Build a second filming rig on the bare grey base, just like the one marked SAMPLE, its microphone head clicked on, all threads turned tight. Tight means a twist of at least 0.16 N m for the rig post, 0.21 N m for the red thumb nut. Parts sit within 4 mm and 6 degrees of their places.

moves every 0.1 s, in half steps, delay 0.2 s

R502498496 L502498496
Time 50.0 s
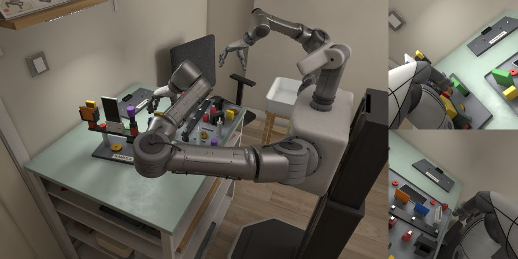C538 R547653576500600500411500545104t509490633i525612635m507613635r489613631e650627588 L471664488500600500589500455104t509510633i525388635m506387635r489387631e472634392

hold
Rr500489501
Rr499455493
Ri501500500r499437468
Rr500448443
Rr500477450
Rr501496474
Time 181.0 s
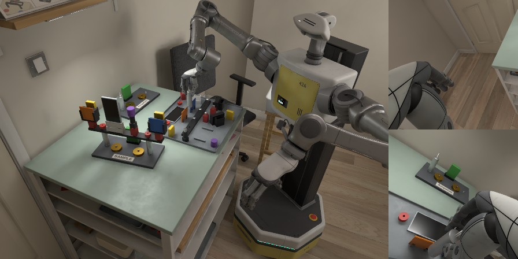C538 R490679559500600500419500558017t516535634i526567635m507569635r489547560e517604627 L549663385500600500586500551104t509510633i525388635m506387635r489387631e658631379

R421498578501478503500t501527489
R421502578501480503500t501527489
R422506576500480504500t500527489
R424510577500478504500t500527489
R424512577499478502500t500527489
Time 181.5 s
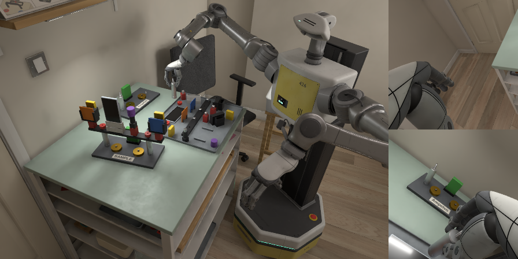C538 R466680581499600500408499540017t516535634i526567635m507569635r489547560e531612645 L549664385500600500586500551104t509510633i525388635m506387635r489387631e658631379

R422514576499480502500t500527489
R422518576501480503500t500527489
R423520574500480504500t500527489
R423522574498478504500t500527489
R426524573499478502500t500527489
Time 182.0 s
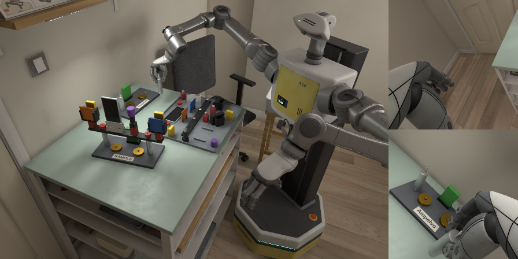C538 R448684600499600500403499523017t516535634i526567635m507569635r489547560e537615651 L549663385500600500586500551104t509510633i525388635m506387635r489387631e658631379

R428526570501480503500t500527489
R429526566500482504500t500527489
R439522558498484504500t500527489e470502479
R455514544498488504500t500527489
R472504526500494504500t500527489
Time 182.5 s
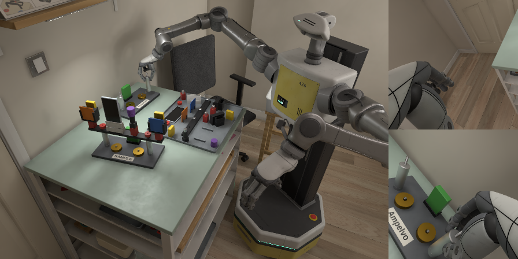C538 R429692618500600500400500505017t516535634i526567635m507569635r489547560e532617648 L549663385500600500586500551104t509510633i525388635m506387635r489387631e658631379

Rt500526489
Rt500526489
Rt500526489
Rt500527489
Rt500527490
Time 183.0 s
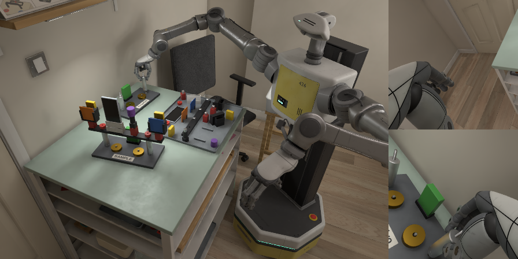C538 R425693621498600500400498503017t516535633i526567635m507569635r489547560e531617647 L549663385500600500586500551104t509510633i525388635m506387635r489387631e658631379

Rt499526490
R504496497t499526490m499485493
R505494496t499527489
Rt499527489
R503496499t499527489
Rt499527489
Rt499527489
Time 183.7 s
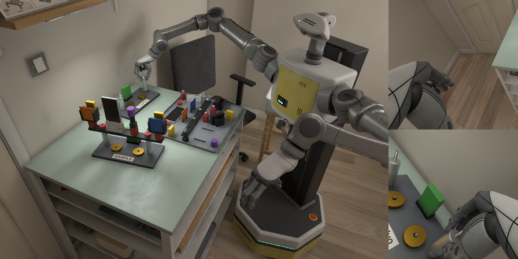C538 R425693621498600500400498503017t516535633i526567635m507568635r489547560e531617647 L549663385500600500586500551104t509510633i525388635m506387635r489387631e658631379

R504502500t499527489
R507510499t499527489
R507516499t499527489
R504516500t499527489
R503508499t499527489
Rt499527489
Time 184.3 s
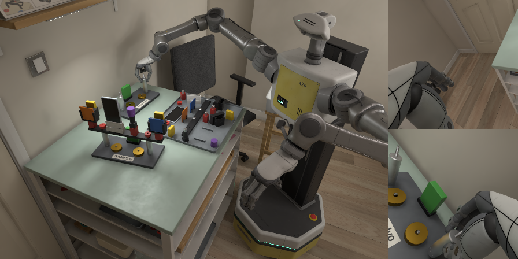C538 R426696621498600500400498503017t516535633i526567635m507568635r489547560e530618647 L549663385500600500586500551104t509510633i525388635m506387635r489387631e658631379

Rt499527490m499486494
Rt499527490
Rt500531487i498485495m499484493
R500498500501500498500t502540480i497480492m498480490
R498500499500502496500t501539481i497481492
R500502500500528496500t500532486i497486494m499484492
R500502500501560498500t499527489i498489496m501488494
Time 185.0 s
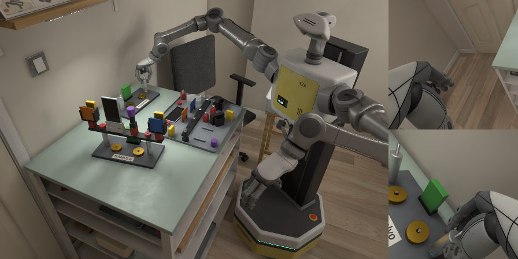C538 R426697621500600500400500503016t516534633i526565635m505567634r489547560e529618646 L549663385500600500586500551104t509510633i525388635m506387635r489387631e658631379

R500500500500580500500t498522492i498492497m501490496
R500500500502594501500t497519494i498493498m500491497e448482444
R500500500503606499500t497519494
R499500502503610499500t497518494m500492497
R501500503503608499500t497519494
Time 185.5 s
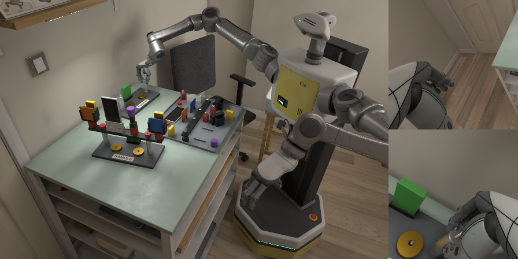C538 R426697621500600499428501570018t516533634i526566635m506568635r489547560e519614635 L549664385500600500586500551104t509510633i525388635m506387635r489387631e657631379

R504500502503610499500t497522492m500491496
R504500502501610498500t498515495i499495498m500494497
R502500501501610498500t499504499i500499499m500498499
R503500499501594498500t500499500i500501500m500501500
R505498498503554499500
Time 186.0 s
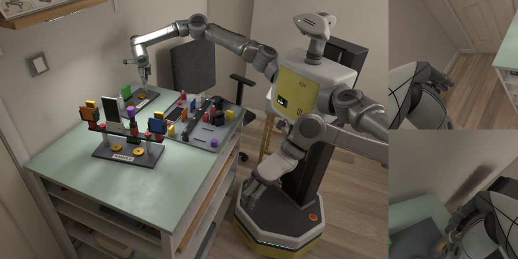C538 R425697621500600499520501598019t516532634i526566634m507568634r489547560e502621613 L549664385500600500586500551104t509510633i525388635m506387635r489387631e658631379

R504498500502504501500t500499500i500501500
R504496500500450500500t500499500m500501500
R504496500500412500500t499496500i500504500m500504500
R504496500500396500500i500503500
R503496499500394500500i500503500r500499501
